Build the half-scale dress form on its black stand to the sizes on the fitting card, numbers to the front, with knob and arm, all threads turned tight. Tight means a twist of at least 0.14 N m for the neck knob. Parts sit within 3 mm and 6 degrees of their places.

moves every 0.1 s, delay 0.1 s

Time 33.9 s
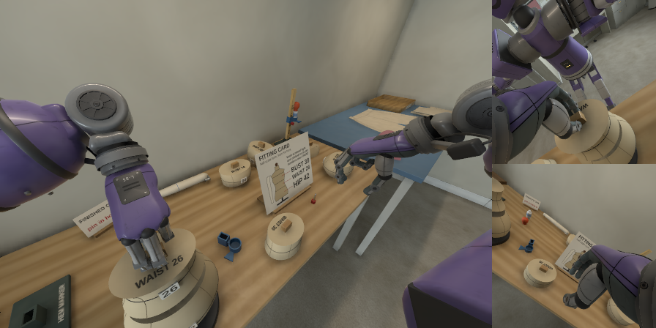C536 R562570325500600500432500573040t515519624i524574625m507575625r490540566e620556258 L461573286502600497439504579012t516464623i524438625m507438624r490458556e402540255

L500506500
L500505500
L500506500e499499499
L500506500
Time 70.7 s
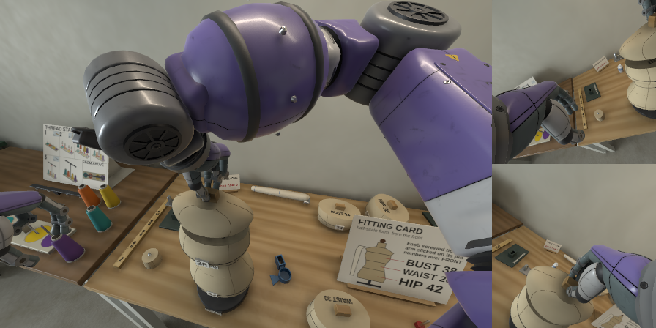C536 R481563311501600501523498597012t514534624i523561625m506561625r490543556e544507313 L414574289500600499505499400040t515481624i523426625m507425626r490460566e379540200

hold
R500501500501499500500
R500503500502499500500e500495498
R500504500e498494497
R500505500e500495498
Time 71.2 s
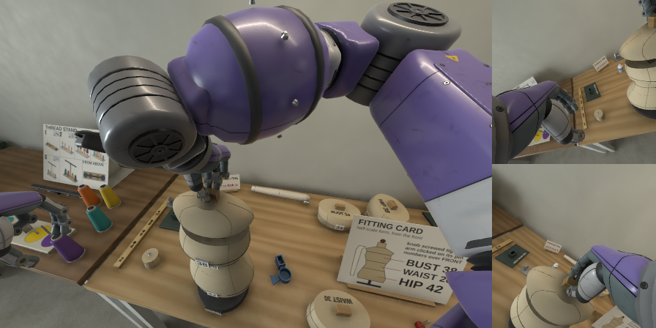C536 R481564311501600503522497598012t514534624i523561625m506561625r490543556e544506313 L414573289500600499505499400040t515481624i523426625m507425626r490460566e379540200

R500505500e499498499
R500507500e499500500
R500505500e499498499
R500506500e498498499
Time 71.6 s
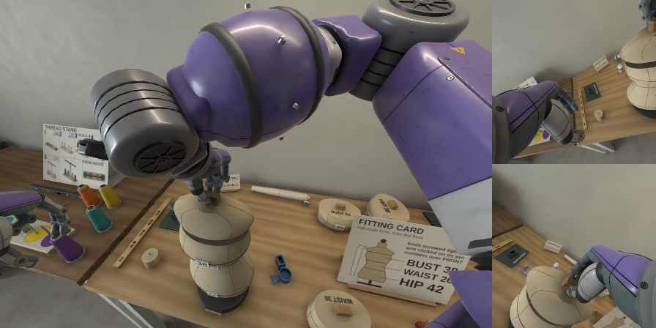C536 R481566311501600503522497598012t514534624i523561625m506561625r490543556e543505312 L414573288500600499505499400040t515481624i523426625m507425626r490460566e379540200

R500505500e497497498
R500506500e499498499
R500507500e498501500
R500505500e499498499
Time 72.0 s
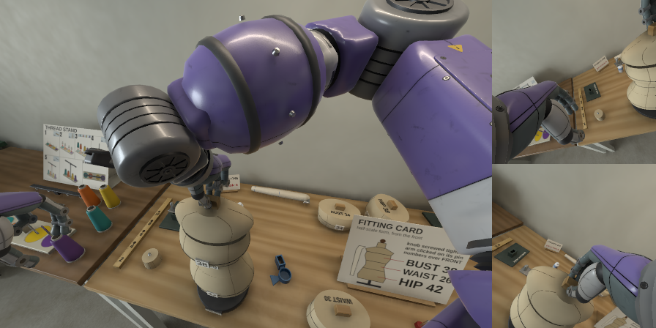C536 R481569311501600503522497597012t514534624i523561625m506561625r490543556e543504312 L414573288500600499505499400040t515481624i523426625m507425626r490460566e379540200

R500505500e497497498
R500505500e498498499
R500502500m500484491
hold
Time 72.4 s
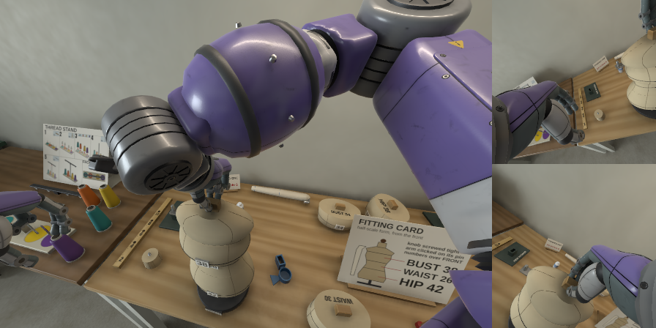C536 R481571311501600503522497598012t514534624i523561625m506561625r490543556e542504312 L414573289500600500505500400040t515481624i523426625m507425626r490460566e379540200

hold
R500500500
hold
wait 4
Rt501521492i499489496m498488494 L500510506500501500500t500503500i500497501m500497500
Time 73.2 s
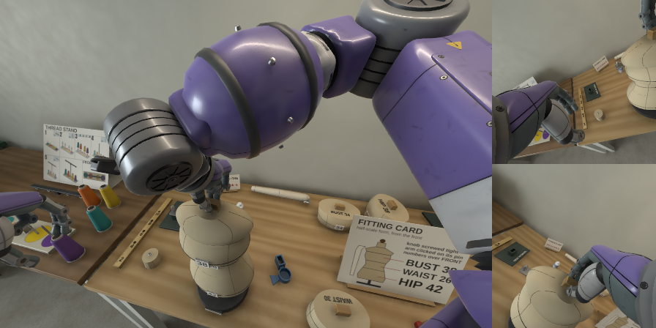C536 R481571311501600503522497597012t515534624i523561625m508560625r490543556e542504312 L414574289500600499505499400040t515481624i523426625m507425626r490460566e379540200

Rt500506498i500497499m499496499 L501521513500503500500t500509500i500491501m500491500
R500499500t500499500i500501500m500501500 L502535524500508500500t500514500i500486500m500486500
R500497500t500499500i499502500 L503544533500514500500
R500489500t500499500i499502500m501502500 L503547536501520500500
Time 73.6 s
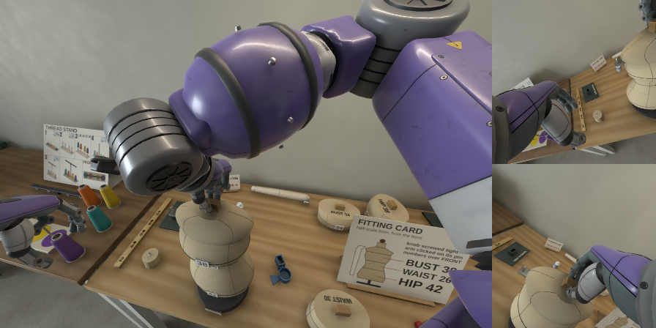C536 R481571311501600503522497597016t515531624i524562625m508562625r490543556e542504312 L414584296500600499498499400062t514491625i524414626m507414626r490460566e380546207

R500480502500499500500t500498500i500502500m500502500 L503545536501525500500t501503500
R501476512500497500500t500494500i500506500m500506500r500499502 L503541534502526500500
R501476524500492500500t500489500i501511500m499511500r500499505 L503542534501527500500
R502481538499483500500r500499505 L502542532501527500500e513518536
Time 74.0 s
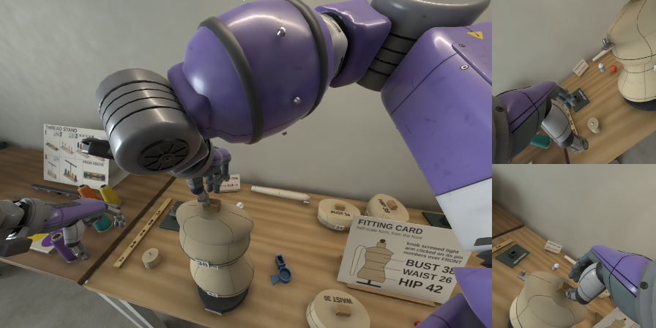C536 R481563314501600503519497598024t514527624i523567625m508567625r490543557e547501311 L415602310500600500464500407070t515496624i524411625m507411626r490460566e383555220

R503485547499475500500r500499505 L503544530501527500500
R504492549499469500500m499502500r500499505e543516501 L502547526502525500500
R504498547499466500500t501499500r500499504e539519500 L502552522501523500500
R503506545500466500500e533523501 L500557515501518500500
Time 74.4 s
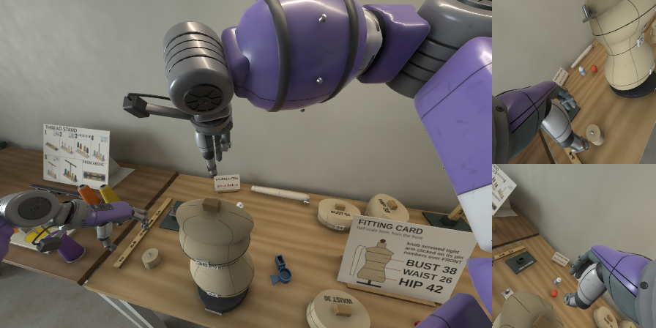C536 R481558333500600501483499598039t514520624i524574625m507574625r490541564e563507311 L416621322501600501432501426070t515496624i524411625m507411626r490460566e391564236

R503516545500466500500r500499501e526527503 L500561509501513500500
R502524543500469500500 L499546505501507501500
R503533539499473500500 L500533501
R502532529500482501500 L499515501
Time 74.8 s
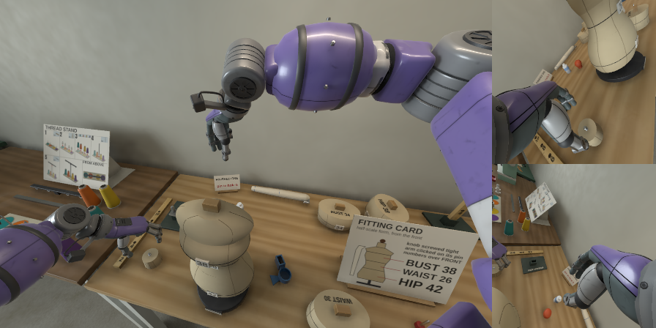C536 R482565350501600500441500581040t515520624i524574625m506575625r490540566e570518313 L417642326502600501421502438070t515496624i524411625m507411626r490460566e401573244

R501525518500491501500 L498505500
R500514508
hold
hold
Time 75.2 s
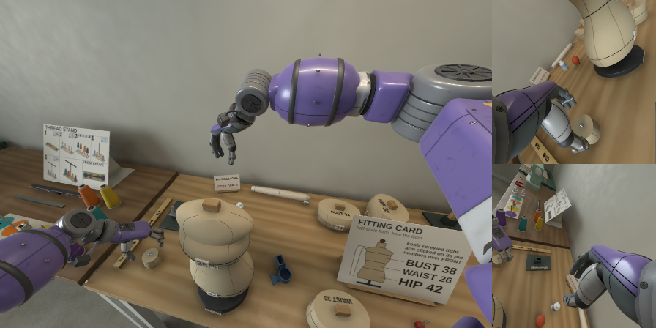C536 R483573357500600500431500573040t515520624i524574625m506575625r490540566e571522314 L416644326501600501421501438070t515496624i524411625m507411626r490460566e401574244

R500501499
R500501500 L500501500t500497500i500503500m500503500
L500507500t500496500m500502499
L500515500t500483499i500509500m500508499r500500498
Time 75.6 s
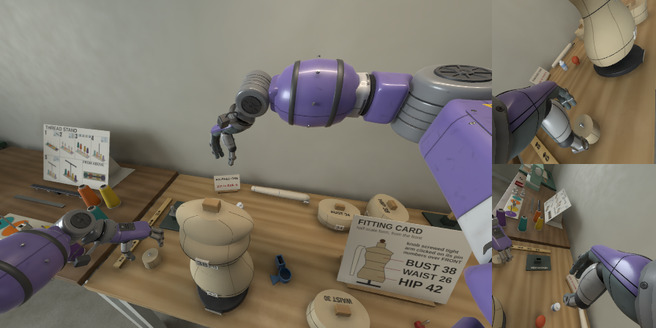C536 R483573357500600500432500573040t515520624i524574625m506575625r490540566e571522314 L416645326501600501421501438067t515495624i523412625m507412626r490460566e402574244

L500523500500500499500t500499500i500501500m500501500r500500501
L500526501t500502500m500500501r500500501
L501522500i500497500m500498500r500500501
L501515500
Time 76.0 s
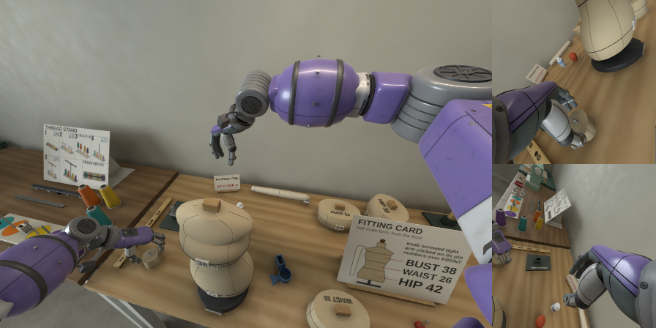C536 R483573357500600500432500573040t515520624i524574625m506575625r490540566e571522314 L416654326502600501421502438061t515490624i524415625m507415626r490460566e408579247

L500508500
hold
hold
hold
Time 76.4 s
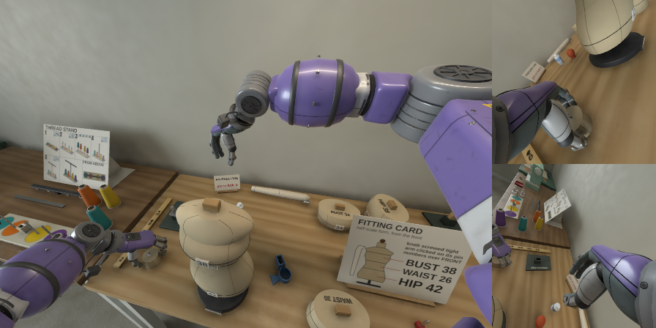C536 R483573357500600500432500573040t515520624i524574625m506575625r490540566e571522314 L416657326502600501421502438062t515492624i524415625m507415625r490460566e409580248

Lt500494500i500506500m500505500
Lt500489500i500511500m500511500
Lt500495500i500502500m500502500
Lt500487498i500505499m500505499r500500498
Lt501478496i499509499m499509498r500500497
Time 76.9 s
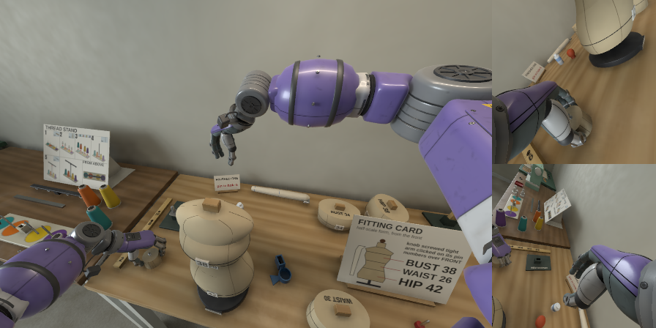C536 R483573357500600500432500573040t515520624i524574625m506575625r490540566e571522314 L416657326502600501421502438049t515484624i524420625m507420625r490460566e409579248

Lt502474494i499514498m499513497r500500497
L500493500t502476495m499513497r500500497
L500481500t502474494i499515498m500515497r500500497
L498464499500497500500r500500497e474483483
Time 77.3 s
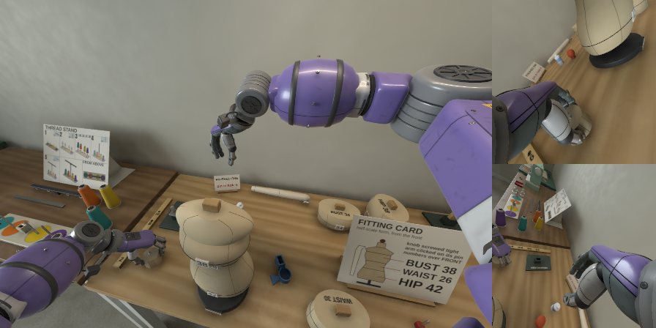C536 R483573357500600500432500573040t515520624i524574625m506575625r490540566e571522314 L417654326502600501421502438046t515483624i524422625m506421625r490460562e407578246

L498449495500491500500r500500497e464475474
L497442490500484500500t502473493m500514496r500499497
L497444488500477500500
L498452487500472499500
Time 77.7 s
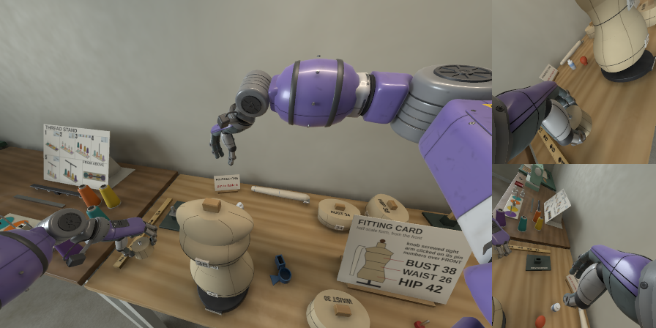C536 R483573357500600500432500573040t515520624i524574625m506575625r490540566e571522314 L415632323500600501436501423046t515483624i524423625m506422625r490459558e392568234

L499458488500470499500r500499498
R500500500 L499463489500470499500
L499464490500468499500
L499465489500466499500r500499499
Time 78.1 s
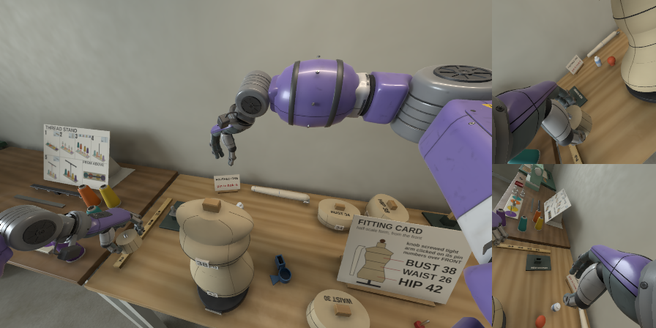C536 R483573357500600500432500573040t515520624i524574625m506575625r490540566e571522314 L414616318500600502474502403046t515483624i524423625m506422625r490458556e385559223

L498465489500464499500
L497464489500463500500
L497464489500463500500
L497464489500463500500e501490511
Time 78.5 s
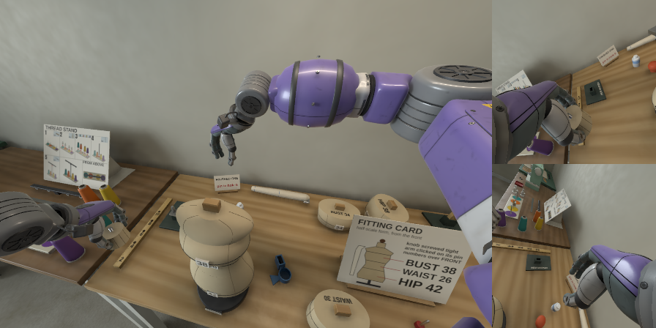C536 R483573357500600500432500573040t515520624i524574625m506575625r490540566e571522314 L413601313499600502525503403046t515483624i524423625m506422625r490457555e384556221

L497464489500463500500e502489517
L497463489500463500500e505489523
L497463488499464499500e507490526
L497459487499465499500e508485528
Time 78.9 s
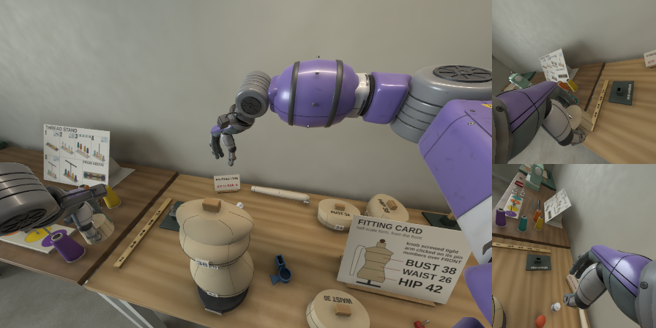C536 R483574357500600500432500573040t515520624i524574625m506575625r490540566e570522314 L412586308498600503570503428046t515483624i524423625m506422625r490457555e385552229

L497458486499466500500e507474527
L497456486498470500500e505453521
L497451485498474500500e504433511
L496453485499480500500e504432500
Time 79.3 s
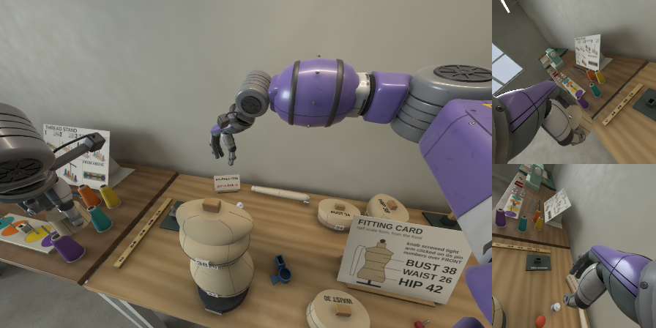C536 R483573357500600500432500573040t515520624i524574625m506575625r490540566e571522314 L410568302498600502593503464046t515483624i524423625m506422625r490457555e387534236

L497463488499488500500e504451495
L498476493499495499500e503470494
L499490498e502488498
L500497500
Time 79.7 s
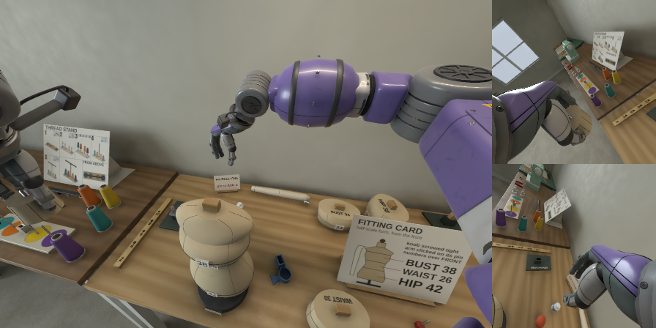C536 R483573357500600500432500573040t515520624i524574625m506575625r490540566e570522314 L409557299498600501597502475046t515483624i524423625m506422625r490457555e388520234

hold
hold
hold
hold
B499498500
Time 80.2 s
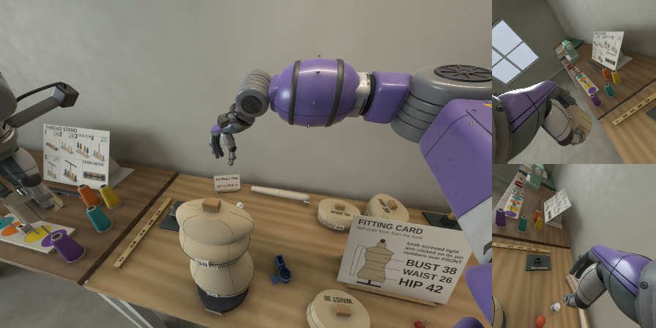C536 R483573357500600500432500573040t515520624i524574625m506575625r490540566e571522314 L410557299498600501597502474046t515483624i524423625m506422625r490457555e388520234

B496495500
B493490500
B490485500
B487481500
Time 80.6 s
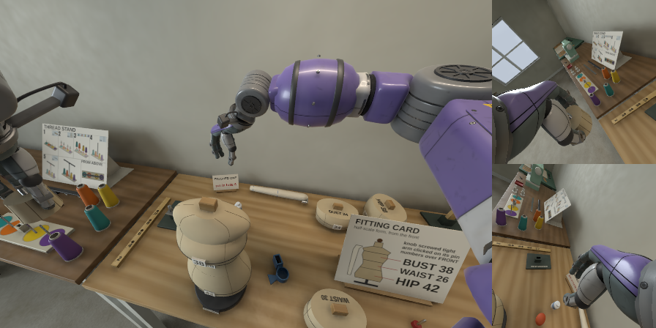C536 R483573357500600500432500573040t515520624i524574625m506575625r490540566e571522314 L410557299498600501597502474046t515483624i524423625m506422625r490457555e388520234

B485477500
B482474500
B480471500
B478468499
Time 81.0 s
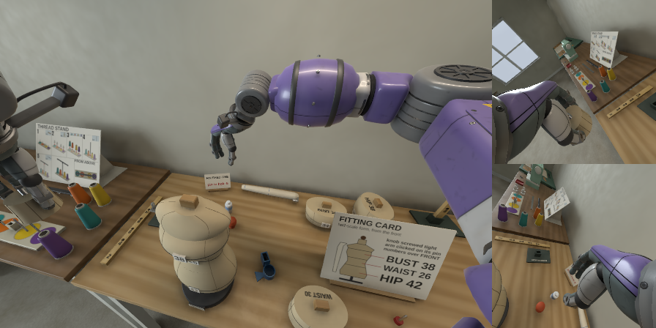C536 R483573357500600500432500573040t515520624i524574625m506575625r490540566e571522314 L410557299498600501597502474046t515483624i524423625m506422625r490457555e388520234

B476465499
B475463500
B474461500
B474461500
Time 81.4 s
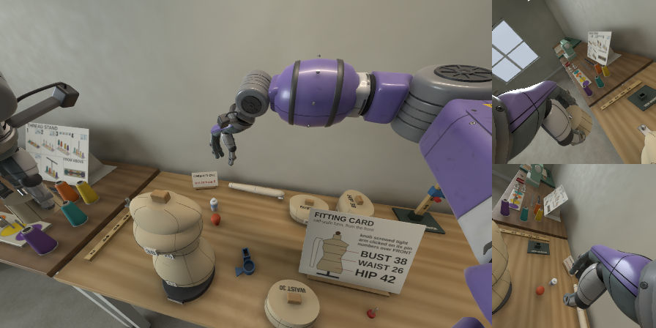C536 R483573357500600500432500573040t515520624i524574625m506575625r490540566e571522314 L410557299498600501597502474046t515483624i524423625m506422625r490457555e388520234

B473460500
B473460500
B473460500
B474462499
